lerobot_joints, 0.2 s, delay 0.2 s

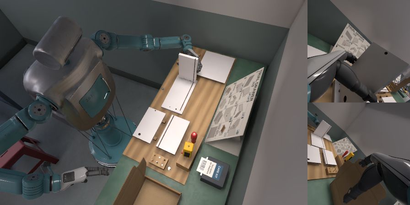R joints 63 108 -56 122 141 -33 -49, 416 -356 308, 32 28 -91, 68 59 42, 96, tips 15 -12 123, 21 106 124, 4 106 125. L joints 43 44 4 28 -63 93 162, 507 446 153, 0 -99 -11, -100 0 0, 96, tips 19 20 120, 21 -106 122, 3 -106 124. Torso joints 306. Base. Camera 800 -371 1172, -32 42 -85, 89 45 -11
{"right_j1.pos": 63.5, "right_j2.pos": 107.7, "right_j3.pos": -56.3, "right_j4.pos": 121.6, "right_j5.pos": 140.5, "right_j6.pos": -33.1, "right_j7.pos": -48.7, "right_grip.pos": 100, "right_thumb_x.pos": 15.1, "right_thumb_y.pos": -12.1, "right_thumb_z.pos": 123.1, "right_index_x.pos": 21.2, "right_index_y.pos": 105.7, "right_index_z.pos": 124.2, "right_middle_x.pos": 4.1, "right_middle_y.pos": 106.4, "right_middle_z.pos": 125.3, "left_j1.pos": 42.9, "left_j2.pos": 44.4, "left_j3.pos": 4.2, "left_j4.pos": 27.5, "left_j5.pos": -63.1, "left_j6.pos": 92.9, "left_j7.pos": 162.5, "left_grip.pos": 100, "left_thumb_x.pos": 19.5, "left_thumb_y.pos": 19.9, "left_thumb_z.pos": 120.3, "left_index_x.pos": 21.1, "left_index_y.pos": -105.6, "left_index_z.pos": 122.2, "left_middle_x.pos": 3.1, "left_middle_y.pos": -105.8, "left_middle_z.pos": 124.0, "t1.pos": 305.5, "forward.pos": 0.0, "left.pos": 0.0, "turn_left.pos": 0.0}

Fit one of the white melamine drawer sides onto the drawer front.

{"right_j1.pos": 63.4, "right_j2.pos": 107.7, "right_j3.pos": -56.2, "right_j4.pos": 121.6, "right_j5.pos": 140.5, "right_j6.pos": -33.1, "right_j7.pos": -48.6, "right_grip.pos": 100, "right_thumb_x.pos": 15.0, "right_thumb_y.pos": -12.0, "right_thumb_z.pos": 123.1, "right_index_x.pos": 21.2, "right_index_y.pos": 105.6, "right_index_z.pos": 124.3, "right_middle_x.pos": 4.0, "right_middle_y.pos": 106.3, "right_middle_z.pos": 125.3, "left_j1.pos": 43.4, "left_j2.pos": 44.1, "left_j3.pos": 4.0, "left_j4.pos": 25.6, "left_j5.pos": -63.2, "left_j6.pos": 93.2, "left_j7.pos": 161.3, "left_grip.pos": 100, "left_thumb_x.pos": 17.7, "left_thumb_y.pos": -6.7, "left_thumb_z.pos": 126.0, "left_index_x.pos": 21.5, "left_index_y.pos": -85.8, "left_index_z.pos": 125.2, "left_middle_x.pos": 4.6, "left_middle_y.pos": -85.8, "left_middle_z.pos": 124.5, "t1.pos": 305.5, "forward.pos": -0.1, "left.pos": 0.1, "turn_left.pos": 0.0}
